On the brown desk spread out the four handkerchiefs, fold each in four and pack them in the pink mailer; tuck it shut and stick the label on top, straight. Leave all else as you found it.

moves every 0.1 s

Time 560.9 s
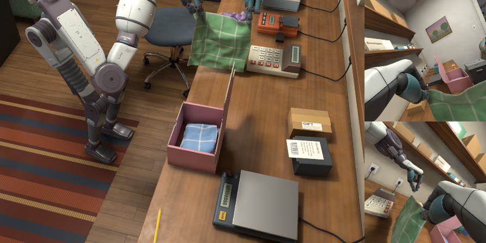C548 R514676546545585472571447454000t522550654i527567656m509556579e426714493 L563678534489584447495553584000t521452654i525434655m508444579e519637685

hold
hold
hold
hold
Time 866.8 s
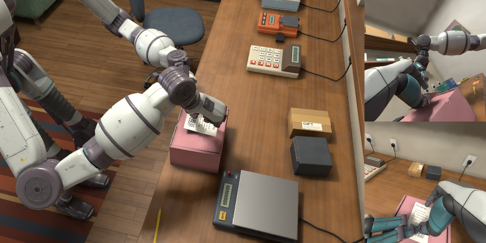C548 R517706435491591541595521475031t518523653i521594654m509554593e404697368 L505711445520550416483586548006t521462654i524424654m509446593e425715594

Lt500500499i499497500
L500500499
Rt504497501 Li499496501
Rt504497501
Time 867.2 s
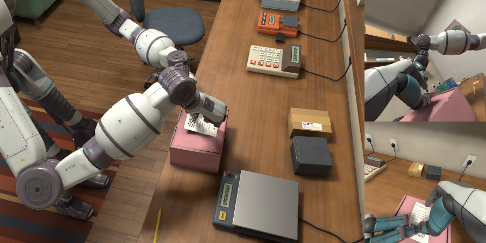C548 R517705435491591541595521475030t519524653i521594654m509554593e404697368 L505711445520551416483586548006t521462653i524424654m509446593e425715594

R500500501t503500500i500499500 Li499495501
R501500500t502504500i500496500 Lt501501500i499494501
R502499499t502507500i501492500
R504499497500500501500t501509501i501490501 Li499495501
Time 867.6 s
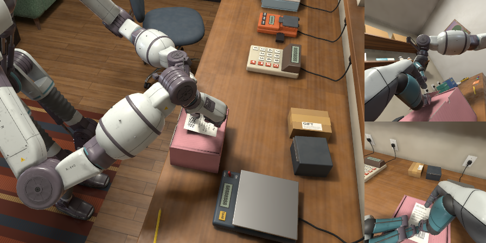C548 R518705435491591541595521475022t521529653i522588654m509554593e404697368 L505711445520551416483586548009t522462653i523419655m509446593e425715594

R506499497500500502500t501510500i501489500 Li499498501
R507499497501500503500t500510500i501489500 Lt500500501i500502500
R506500498501500504500t500501499i500497499
R505501498500500505500t501504499i501495499m500500497 Li501503499
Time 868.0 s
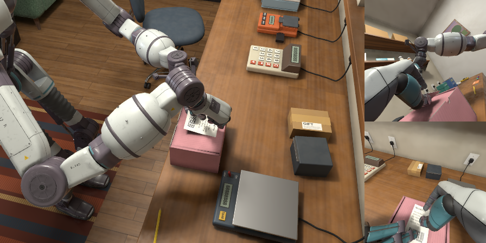C548 R520705434486590542594526476008t521537653i523578654m509554593e407696369 L505711445520551416483586548009t522463654i523420655m509446593e425715594

R505501499500500506500t500501500i500498500m499500500
R505501500500500506500i500498501m500500501 Li500501500
R504502501501500505500t500498500i500502500
R503503501501500505500t500503499i500497499m500500499
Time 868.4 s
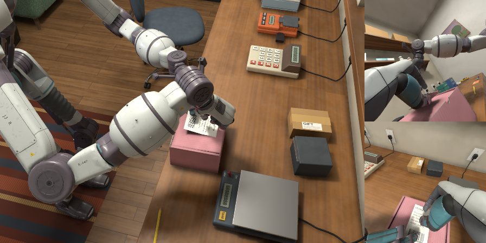C548 R522706434479588543591534476006t522538653i524577654m509554593e412694370 L505711445520551416483586548008t522463654i523422655m509446593e425715594

R503504500500500505500t500500501i500499500m500500501 Lt500500499
R503505501500500505500t500499500i500501500m500500501
R502505502500499504500t500503500i500498500m500500499 Lt500500499
R501504501500499503500t500506499i500495499m500499496
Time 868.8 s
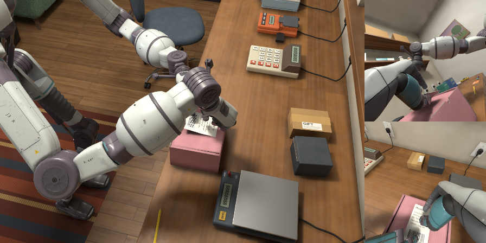C548 R523708435472586543589540477003t522541653i524575654m509554592e415693372 L505711445520551416483586548008t522462653i523422655m509446593e425715594

R501502500
R500502500t500499501i500502501m500500502
Rm500501503 Lt499500501
R500500500
